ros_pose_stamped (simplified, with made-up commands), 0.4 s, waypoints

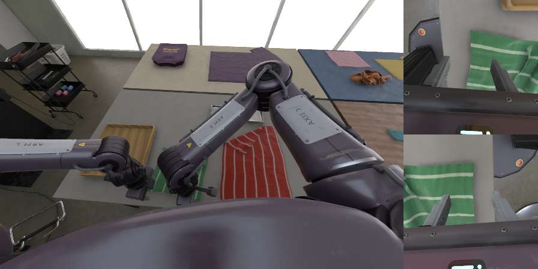R 230 25 874, 0 0 -100, -96 27 0, 66. L 276 186 873, 0 0 -100, 96 -27 0, 66. Base. Head -8 56. Camera 121 -11 1460, 55 -8 -83, -14 -99 0
right_pose: {position: {x: 0.2303, y: 0.0246, z: 0.8744}, orientation: {x: 0.603, y: -0.798, z: -0.001, w: 0.002}}
right_gripper: {position: 0.0657}
left_pose: {position: {x: 0.2762, y: 0.1861, z: 0.8727}, orientation: {x: 0.798, y: 0.603, z: 0.001, w: 0.000}}
left_gripper: {position: 0.0658}
base: {forward: 0.0000, left: 0.0000, turn_left: 0.000}
head: {pan: -0.139, tilt: 0.979}

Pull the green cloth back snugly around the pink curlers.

right_pose: {position: {x: 0.2319, y: 0.0247, z: 0.8740}, orientation: {x: 0.603, y: -0.798, z: -0.001, w: 0.003}}
left_pose: {position: {x: 0.2777, y: 0.1861, z: 0.8722}, orientation: {x: 0.798, y: 0.603, z: 0.000, w: 0.000}}
base: {forward: -0.0129, left: -0.0209, turn_left: 0.023}
